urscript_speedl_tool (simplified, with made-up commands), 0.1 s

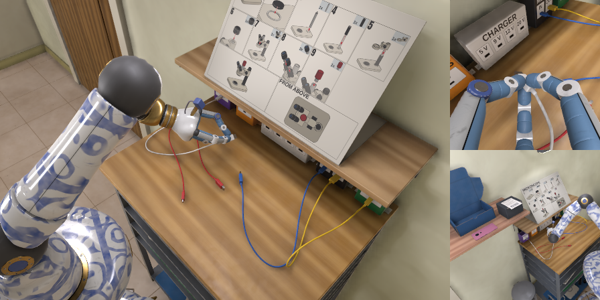R 1 697 670, 89 45 0, -28 57 -77, 3, tips 0 -8 145, 9 5 145, -10 5 146. Camera 1655, 0 75 67, 100 0 0

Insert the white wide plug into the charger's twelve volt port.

speedl(in_tool([0.030, -0.013, 0.042, 0.25, 0.14, -0.59]), a=5)
rq_move(216)
set_thumb([0.000, 0.000, 0.000])
set_index([0.000, 0.000, 0.000])
set_middle([0.000, 0.000, 0.000])
